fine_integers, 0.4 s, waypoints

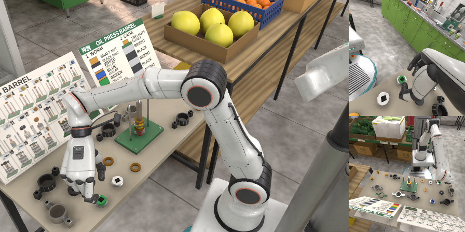R 500 166 75, -18 -8 -98, -34 94 -1, 31, tips 23 30 158, 23 102 159, 9 62 105, -14 57 94, -30 55 85. Base. Camera 73 635 959, 27 -69 -67, -91 -41 6
50044,16610,7539,5119,-29034,648,3079,2253,3008,15766,2266,10247,15918,893,6186,10540,-1404,5692,9393,-3016,5509,8471,0,0,0

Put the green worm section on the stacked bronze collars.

49650,17208,293,6440,-28983,528,3074,2212,2950,15790,2313,10224,15858,894,6186,10479,-1414,5717,9359,-2974,5507,8471,16,3,5
